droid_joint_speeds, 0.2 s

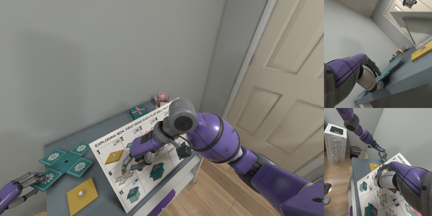R joints 54 33 -32 131 67 -91 -3, 357 -41 194, -8 4 -100, 34 94 1, 0, tips 33 78 95, 29 110 121, 5 40 64, -10 38 59. L joints 39 40 -4 43 136 -69 -118, 520 377 30, 59 -45 -67, -45 50 -74, 19, tips 16 -31 123, 21 -65 125, 4 -66 125, -12 -64 122. Torso joints 455. Base. Camera 158 -29 576, 76 -27 -60, -34 -94 0

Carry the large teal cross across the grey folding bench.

[0.00, 0.00, 0.00, 0.00, 0.00, 0.00, 0.00, 1.00, 0.000, 0.000, 0.000, 0.000, 0.000, 0.000, 0.000, 0.000, 0.000, 0.000, 0.000, 0.000, -0.16, 0.08, 0.06, 0.37, 0.01, 0.16, 0.20, 0.85, -0.003, 0.003, 0.006, 0.000, 0.010, 0.000, 0.000, 0.016, 0.000, 0.000, 0.013, 0.000, 0.000, 0.000, 0.000, 0.00]
